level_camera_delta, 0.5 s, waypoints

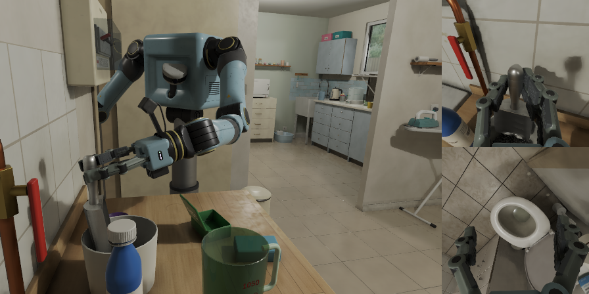R -756 347 1120, 0 100 0, 86 0 -51, 104. L -223 178 480, -81 20 -56, -56 7 83, 19. Camera 407, 1 25 97, 100 -4 0

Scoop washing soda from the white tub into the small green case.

R500500500 L499532500500500500481
